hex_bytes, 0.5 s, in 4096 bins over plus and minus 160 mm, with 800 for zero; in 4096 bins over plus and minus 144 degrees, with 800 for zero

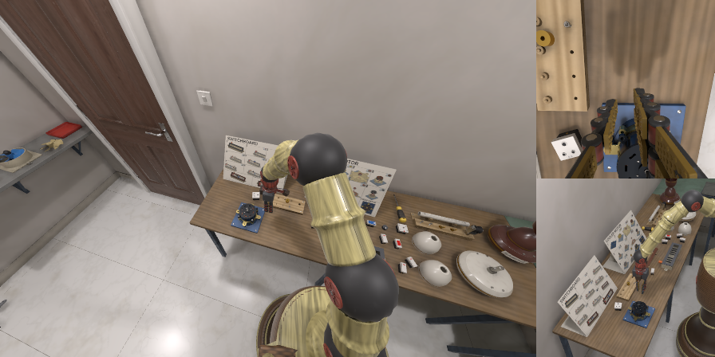R 9 845 503, -1 100 -1, -22 -1 -97, 21. Base. Camera 958, 0 77 64, 100 0 0

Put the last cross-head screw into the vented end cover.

BFE4DC9017FC7FD7D9D7F800800800
